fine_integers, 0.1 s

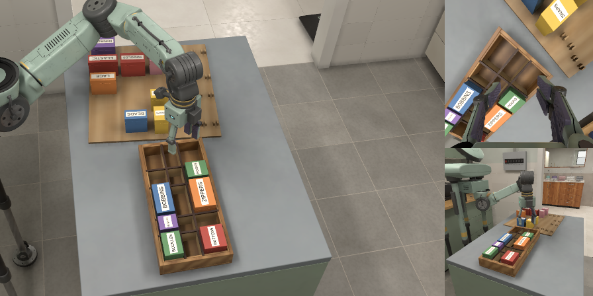R 674 -172 998, 1 -1 -100, 76 65 0, 68. Base. Camera 462 -1129 2136, 21 61 -76, 97 -23 8
67395,-17204,99842,13181,28385,-86,6837,0,0,0

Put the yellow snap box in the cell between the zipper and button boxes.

65989,-10444,99831,8074,30342,-43,6840,-4,3,0
